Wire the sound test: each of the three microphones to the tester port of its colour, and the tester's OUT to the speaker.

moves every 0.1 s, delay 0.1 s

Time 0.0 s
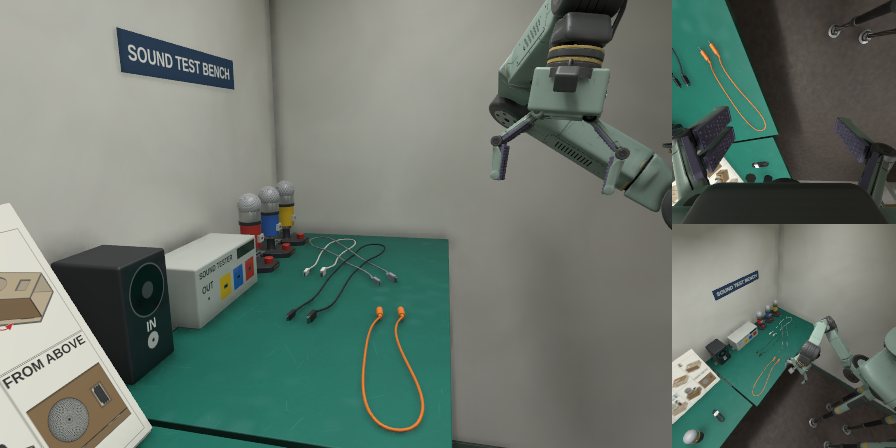C512 R571519398487599496587509451120e593488485

hold
B501502501
B505508505
B510517509
B515525514
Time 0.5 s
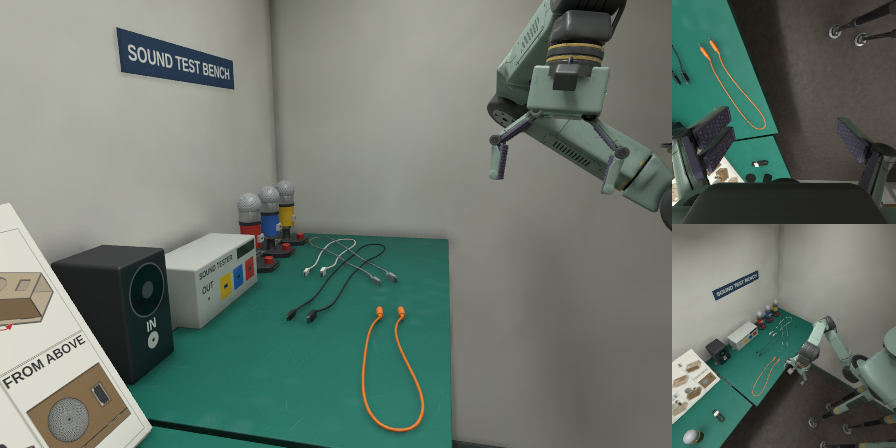C512 R568518395487599496588509453120e588488482

B519530517
B521534519
B523537521
B523538522
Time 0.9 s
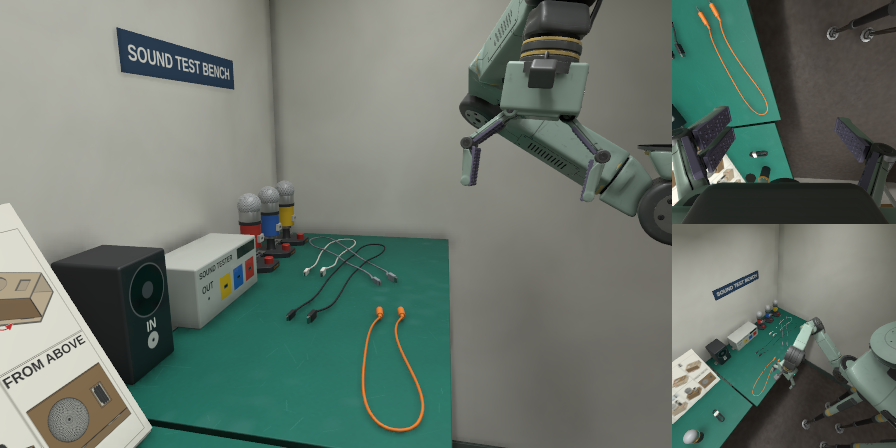C512 R555518383487599495590509457120e574488472

B522537521
B520534518
B517528516
B513521513
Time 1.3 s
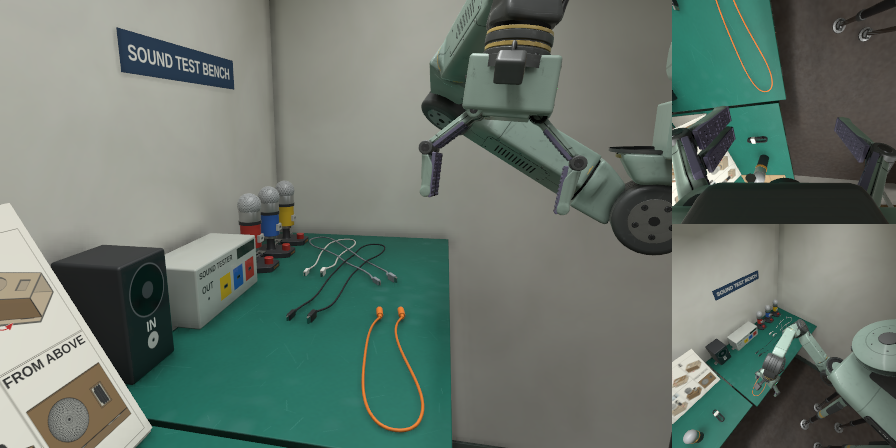C512 R539519364488599495593509463120e550488452

B509514508
hold
hold
hold
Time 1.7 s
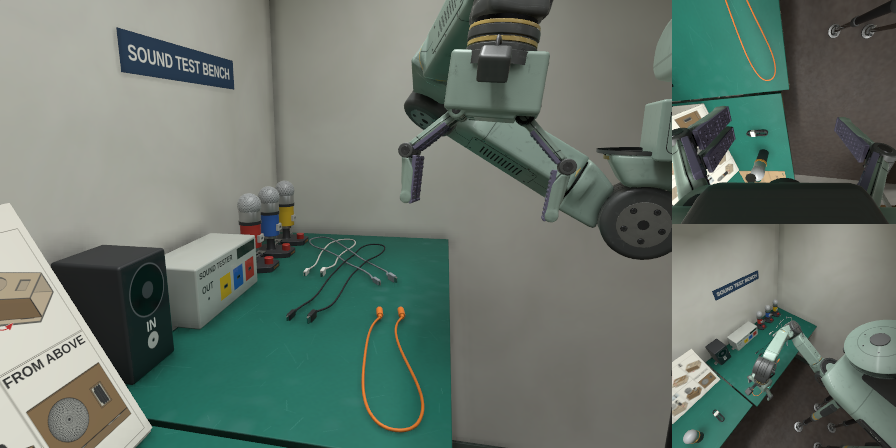C512 R536519360488599495593509465120e545488449

hold
hold
hold
hold
hold
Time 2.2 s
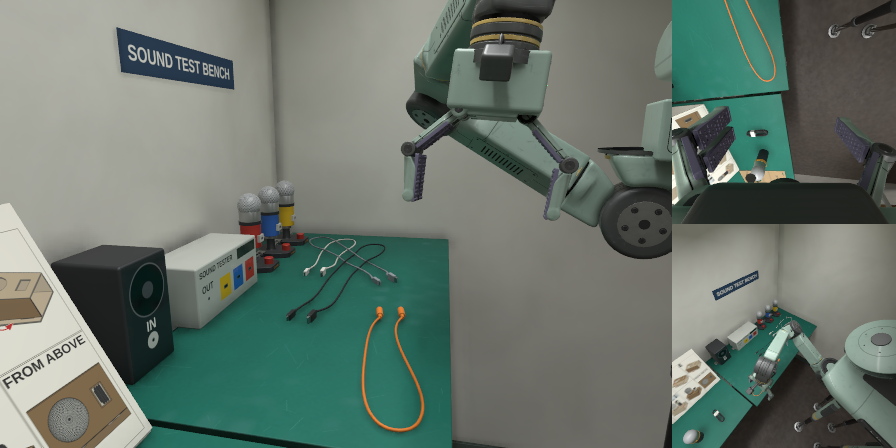C512 R536519360488599494593509464120e545488449

R501501499499500499500
R505503498498501497500
R508504496498502495500e500501502
R512506494497503493500e501500502
R516507492495505491500e500502504
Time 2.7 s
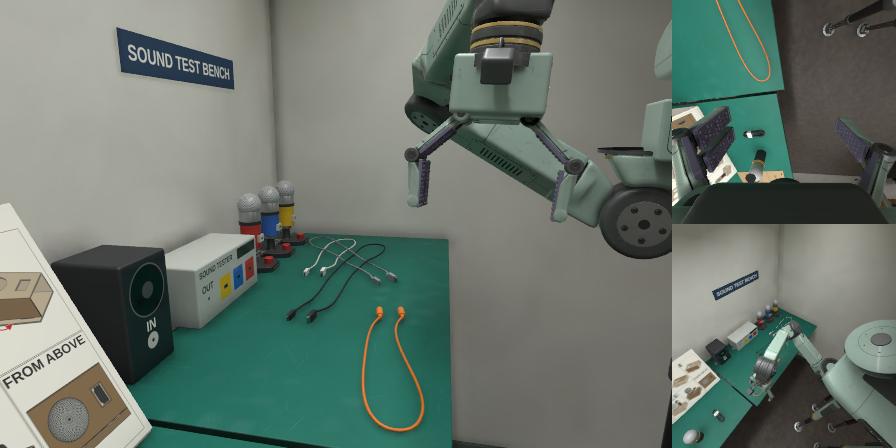C512 R538520359492599492593505463120e545489449

R520508490494506488500e499504505
R524507489493507485500e500504506
R528506487492509482500e500505507
R531503486492511480500e499507508
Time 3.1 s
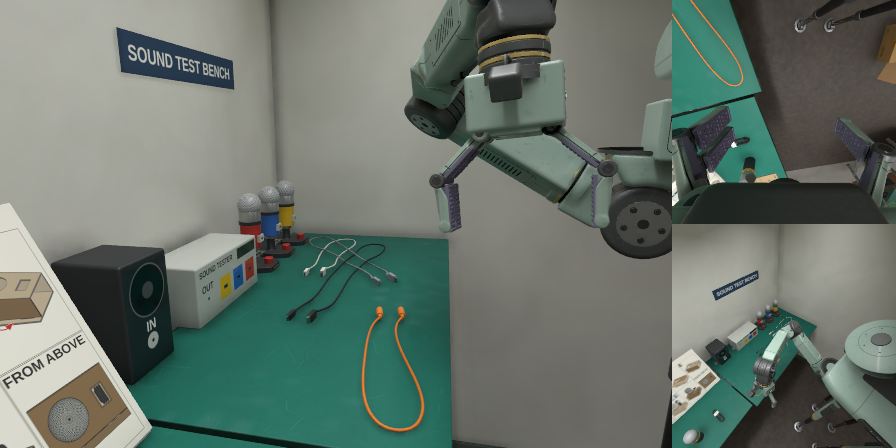C512 R548523354511598482587481454120e545490452

R533500485492513477500e499507508
R535496484493515474500e499508509
R536490483494516471500e499509510
R535484481495519467500e500509511
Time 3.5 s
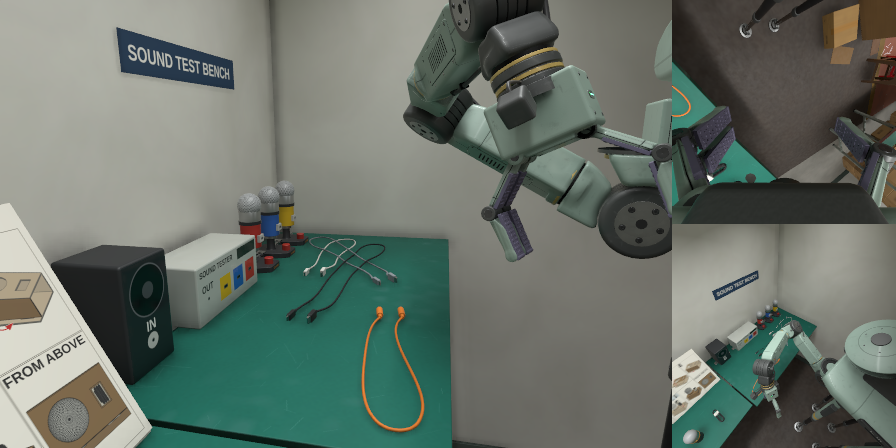C512 R563523347539586467563449442120e545493456

R531479481496521464500e500510512
R526473481498522461500e500512513
R519467480500524457500e500513512
R508464479503525455500e501512513
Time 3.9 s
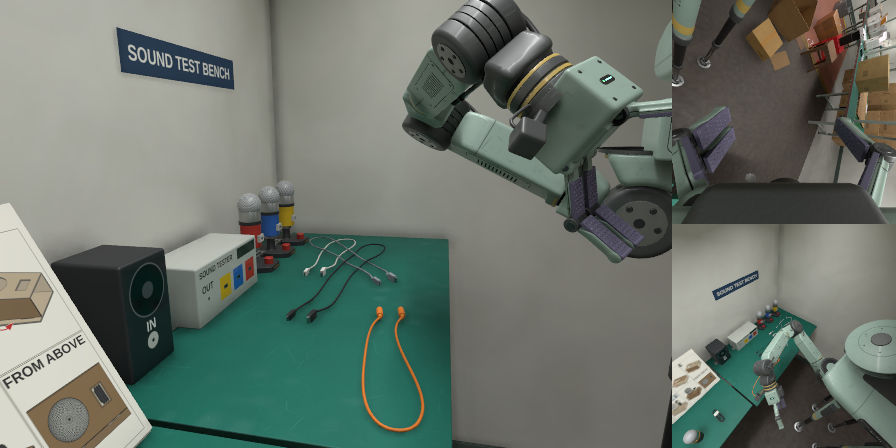C512 R575514340563559449514427433120e545496459

R497463480505525452500e502512515
R486464481507525449500e502514515
R473468482510526446500e502515515
R461476483512525443500e502515515
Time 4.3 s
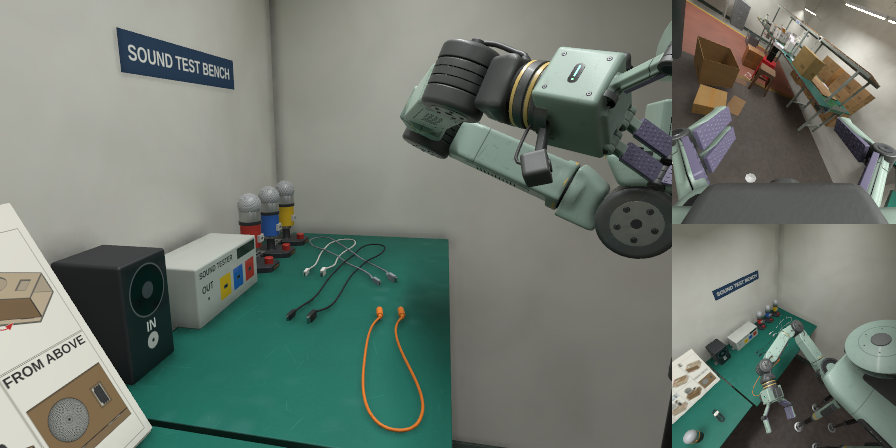C512 R573497330564511424434458438120e546502467

R452486486512524442500e503514515
R445495490512524444500
R438500493511526447500
R437502497510526456500e506504511
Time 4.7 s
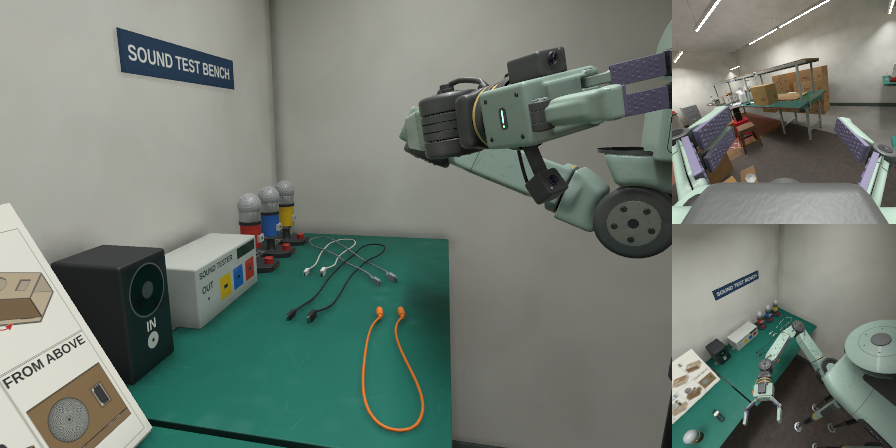C512 R552491324529487405413539468120e548507472

R440502502510527465500e507497508
R447502507511526474500e506496506
R455505512512525478500e505496504
R466511516515521481500e505496503
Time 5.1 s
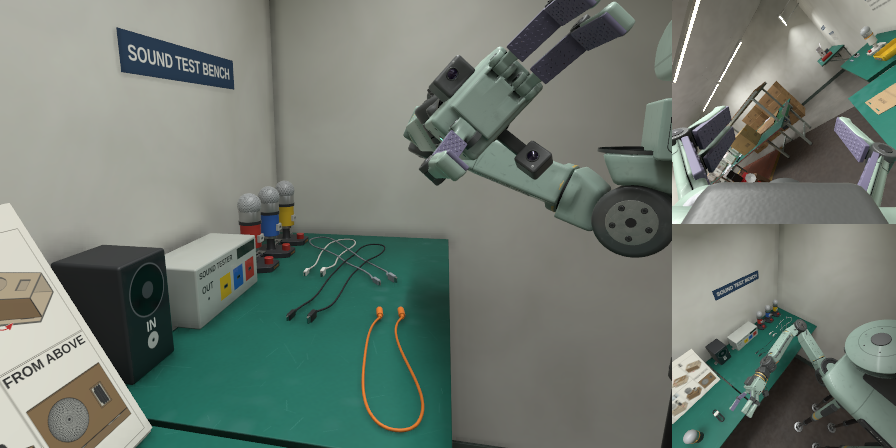C512 R527493326485499401439579508120e551504475

R476515521516518481500e505496503
R485522526517516480500e506495504
R488531533518516478500e508494506
R486541542518518475500e510496510
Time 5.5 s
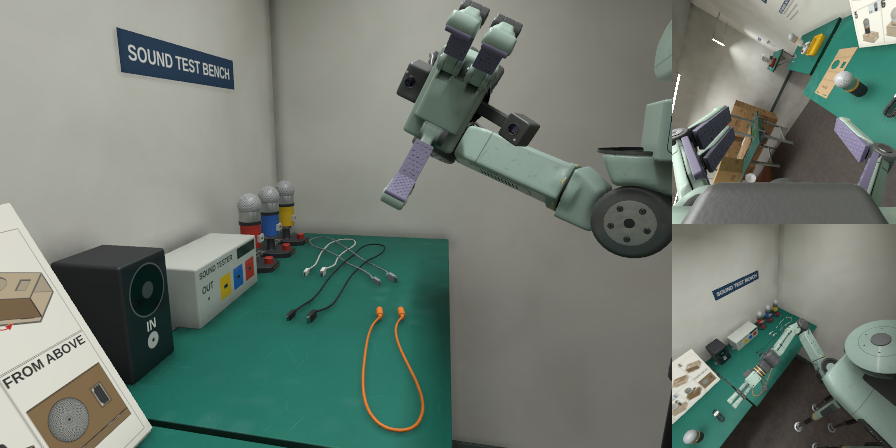C512 R518499334466526410467587538120e553503477

R482550555517522472500e513500514
R480555566516526471500e515504517
R481558576515531470500e517506520
R485557581514533471500e518507520
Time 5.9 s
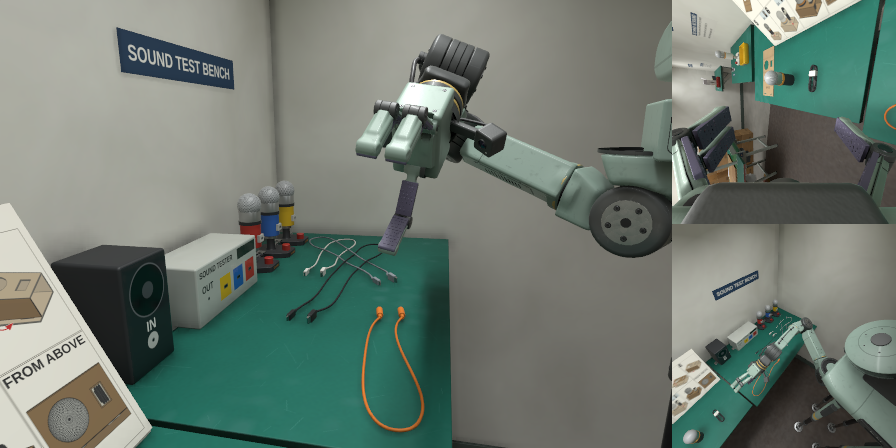C512 R510524361459567438526574562120e560504485

R493552581513533473500e519506519
R502546577512532476500e518506516
R508539572512531478500e517506515
R513533566511529480500e516506513
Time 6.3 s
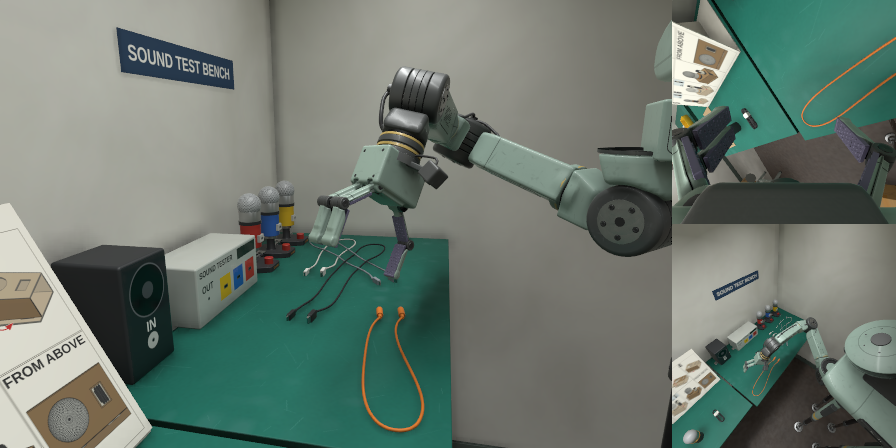C512 R509545396468590471578543546120e569508494

R516527559511525483500e515505512
R518522552510522485500e514504510
R518518546510520487500e513503509
R517514539509518489500e511502507
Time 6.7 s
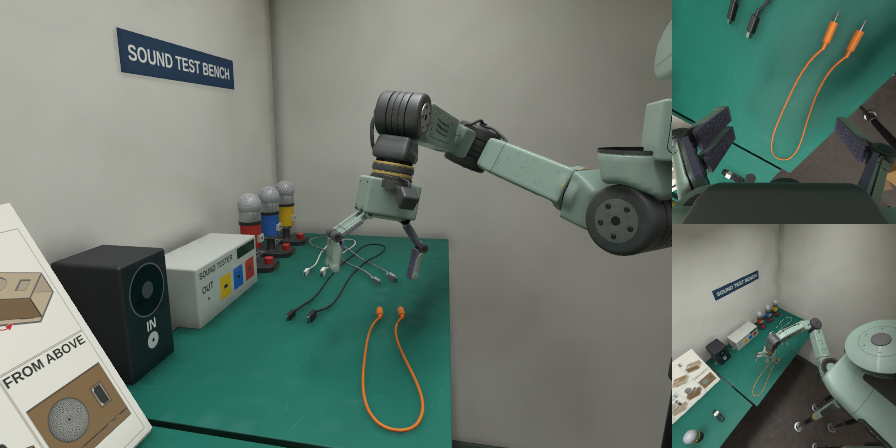C512 R516556421485599493597516518120e576511499

R515510531507514491500e508503505
R512508525506511493500e507502504
R509506519505509495500e505501503
R506503512503506497500e504500502
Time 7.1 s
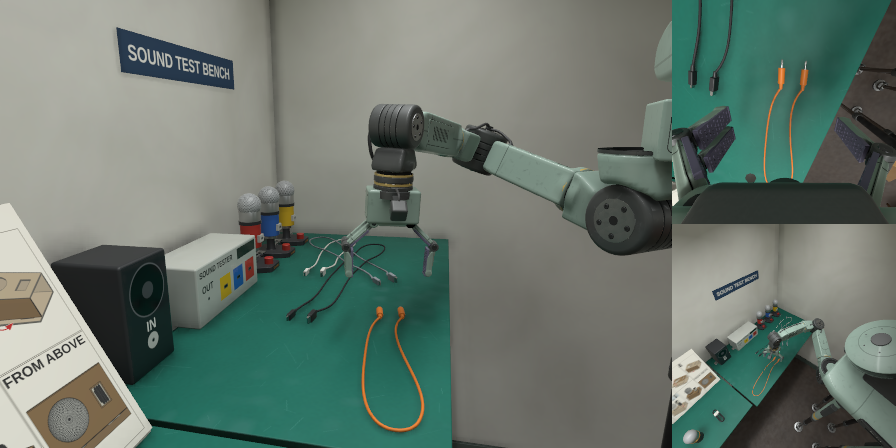C512 R522561434498600505600502499120e579513502

R504501505502503498500e500500500
R501500501e498500499
Re499500500
hold
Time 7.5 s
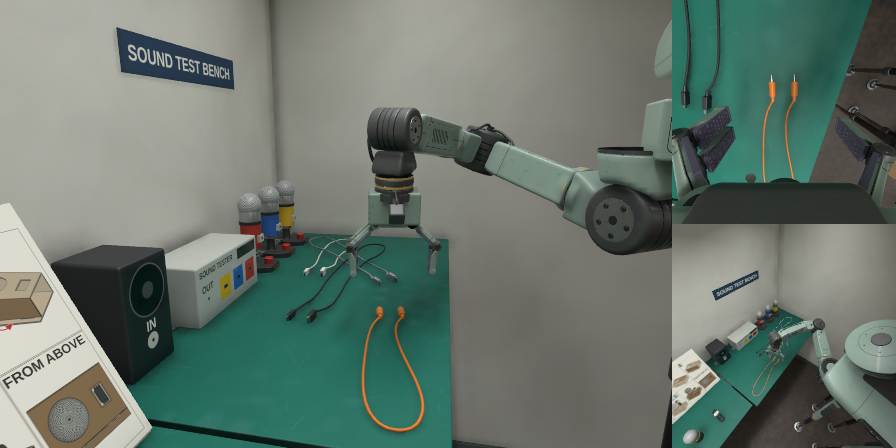C512 R524561436500600507600500494120e579513502

hold
R498505501500499500460e502497500
R496509502500499500460e503495500
R496509502500500500460e502493499
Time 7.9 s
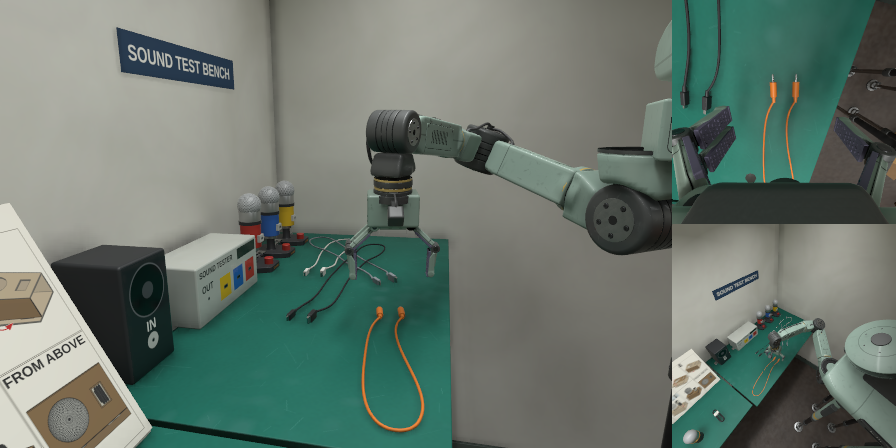C512 R523563436501600507600500495114e580512502

R497508501500500500460e502493499
R497509501500500500460e501498500
R496509502500499500460e500503501
R496509502500499500460
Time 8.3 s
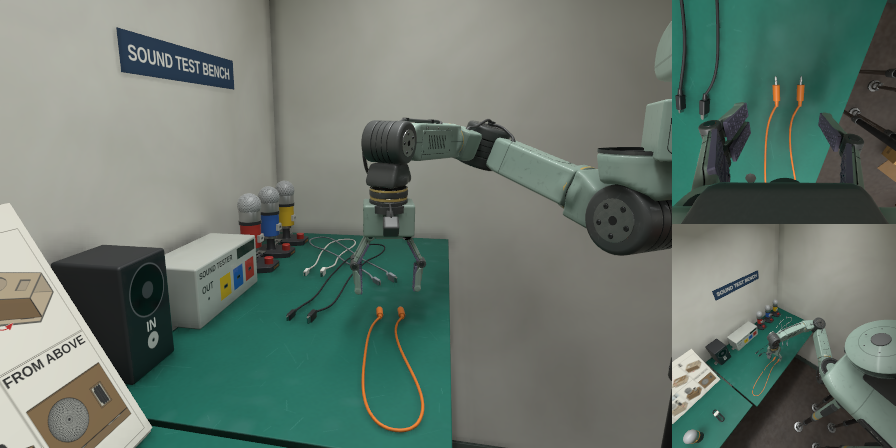C512 R521567437501600507600500496079e580510501

R496509502500500500460
R496509502500500500460
R496509502500500501465
R496508501
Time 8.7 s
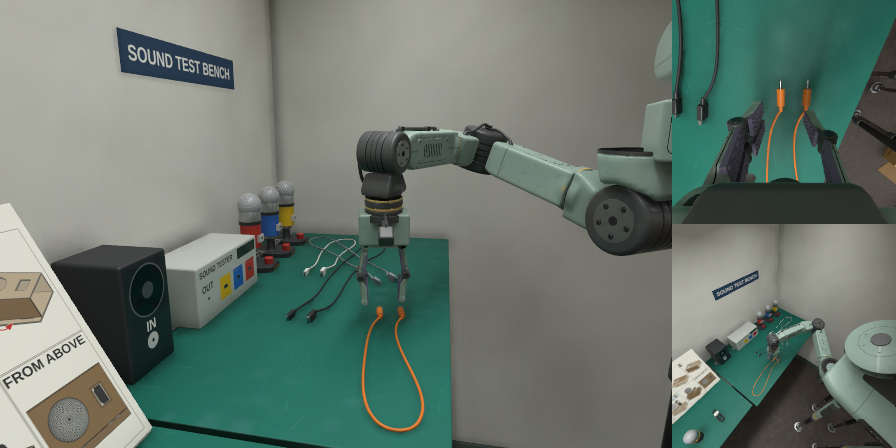C512 R519571438500600507600500496042e579513501

R497508501500499500500
R496509502
R496509502
R498510501
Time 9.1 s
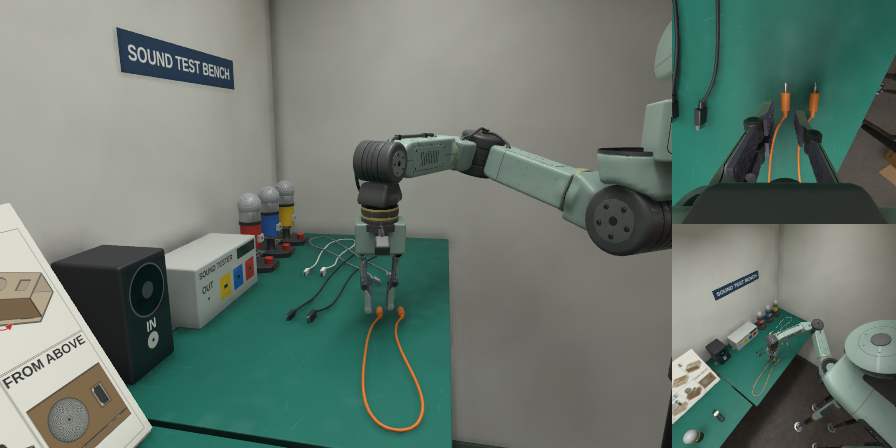C512 R518575439500600507600500497026e578515502

R500511500
R500509500
R500506500
R500504500
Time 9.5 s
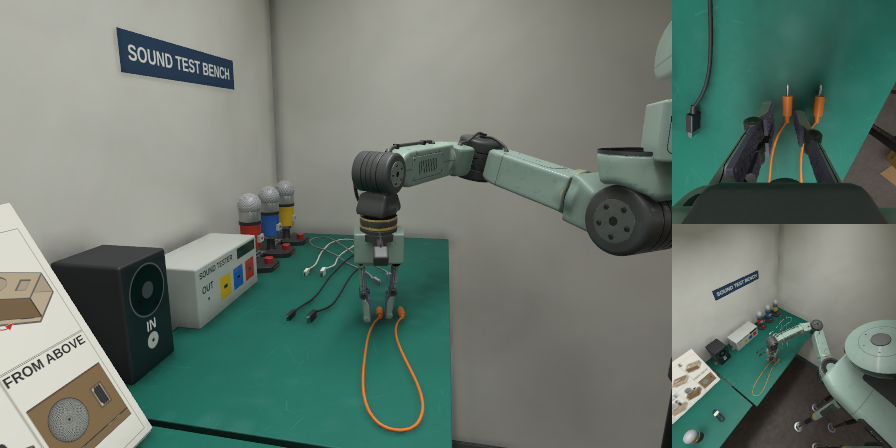C512 R518579439500600507600500497026e578517502

hold
hold
R499501500500500500475
hold
R499501500
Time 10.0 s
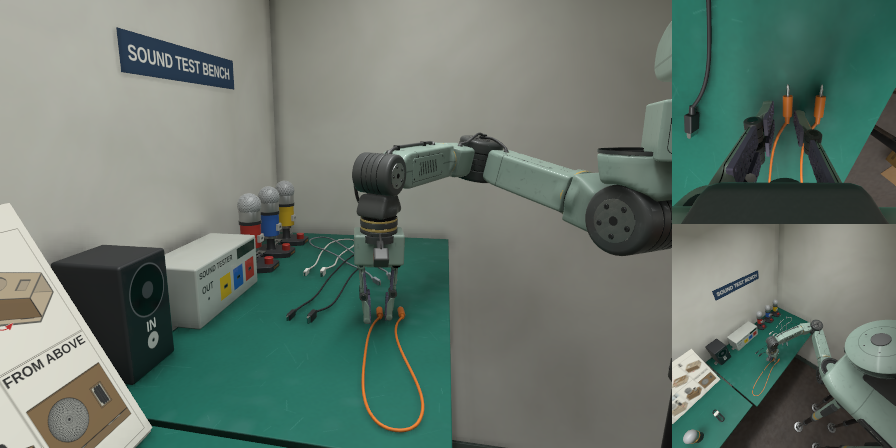C512 R518579439500600507600500497025e578517502

R499499500
R499492500
R498483498499499500500e500491498
R490477492497493504500e499493498
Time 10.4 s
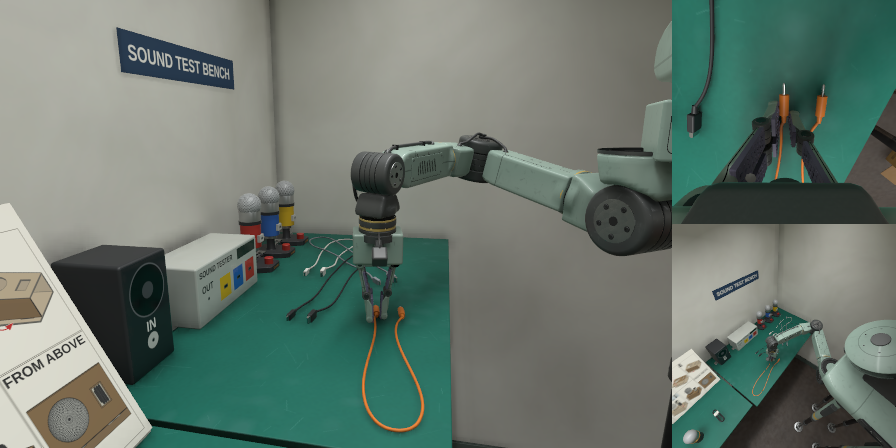C512 R517577438500600507600500497011e577516501

R481475486495486508500e497498498
R473476481492480510500e495506499
R468478478490477512500e492512498
R466483476490476513500e490517498
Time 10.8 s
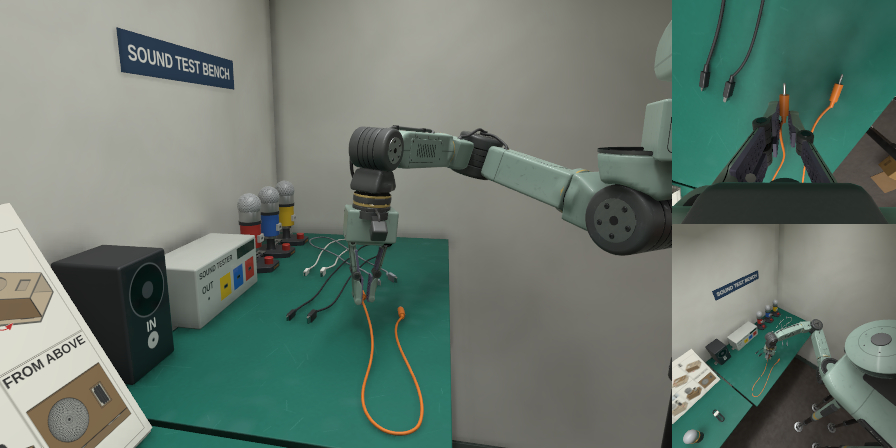C512 R510567433490599498598510516011e576516501

R465488475490477513500e488520497
R462493473490477513500
R460498472490477513500
R458503470490477514500
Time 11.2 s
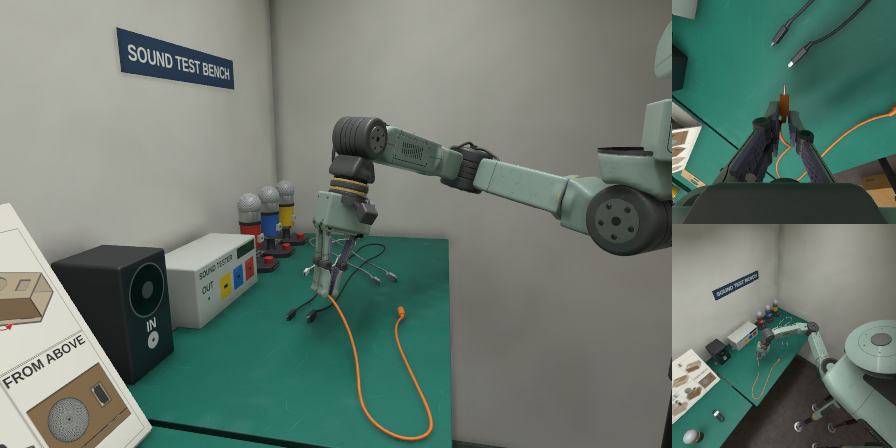C512 R492561420475593474580535549011e567528498

R456506469490476514500e477530485
R458507469490476514500
R459507471490476513500
R459507471490476513500
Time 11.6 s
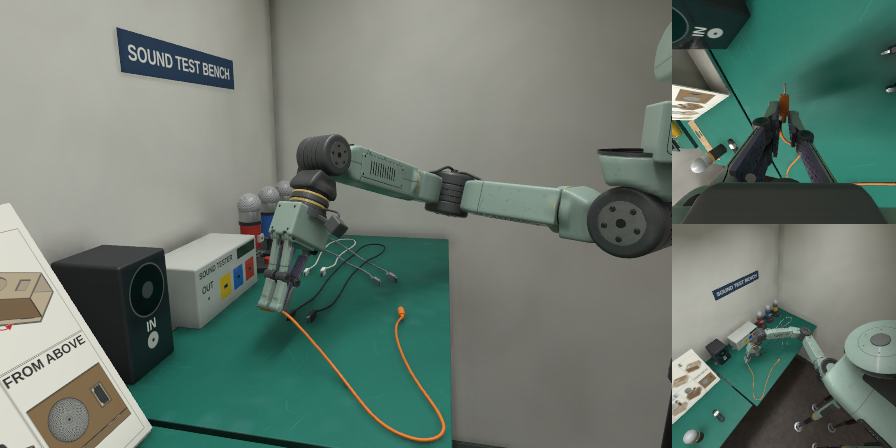C512 R473563407472582451549557566011e557541489

R459508474491478513500e476525471
R463510481493483510500e479516472
R467510489495489507500e481510474
R472510497497495504500e487505481
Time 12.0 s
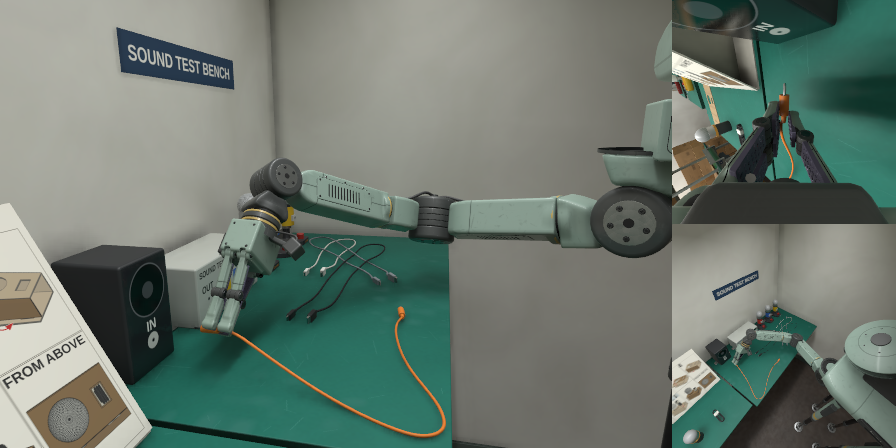C512 R456567397477571433519570569011e547549476

R476510502
R486506503
R495502501
hold
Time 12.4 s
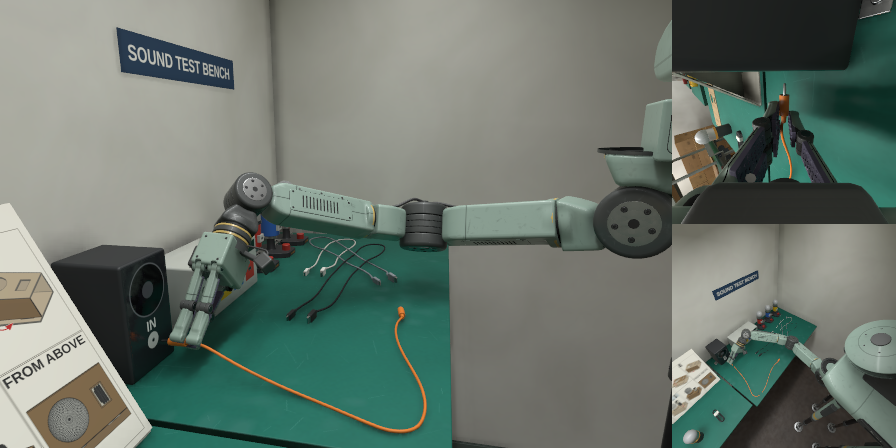C512 R448570397478569431515572568011e543549472

hold
R498500502500499500500
R495499503
R494499503500499500500
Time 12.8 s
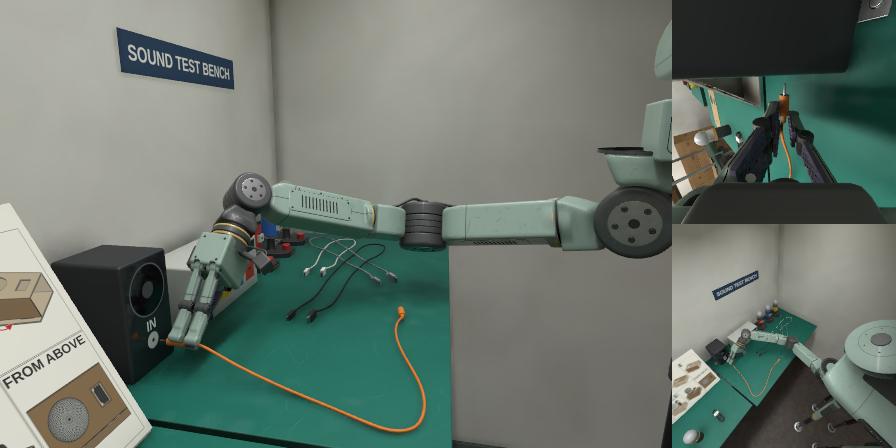C512 R447570398478569431514572568011e543549471

R494500502
R491500502
R488500503
R487500504
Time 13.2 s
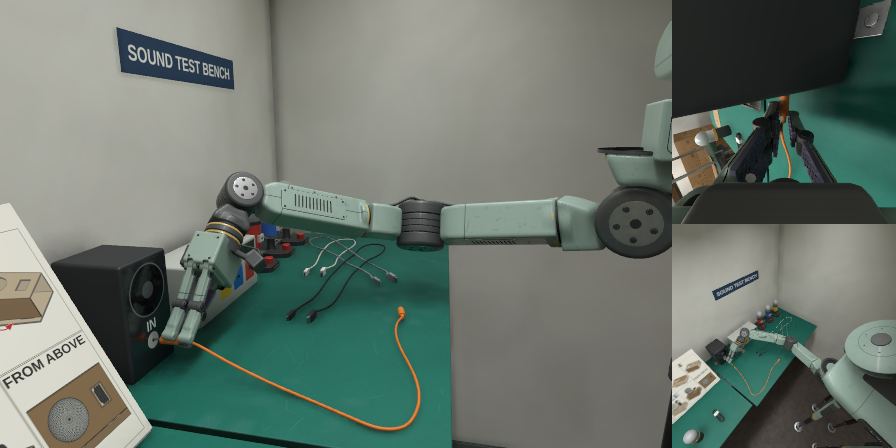C512 R444570398479569431514572568011e540547467

R487500503501501501500
R488500504
R491499504
R498499502
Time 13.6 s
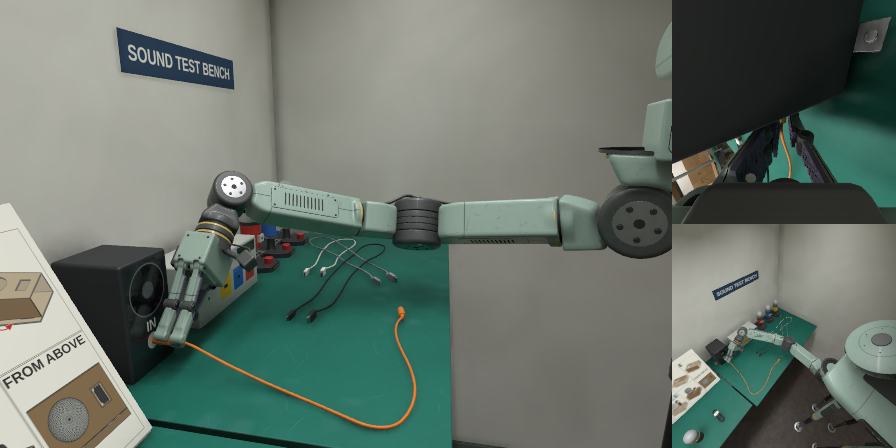C512 R442570399481570431514571569011e539546464

R503499501
R504499501
hold
hold
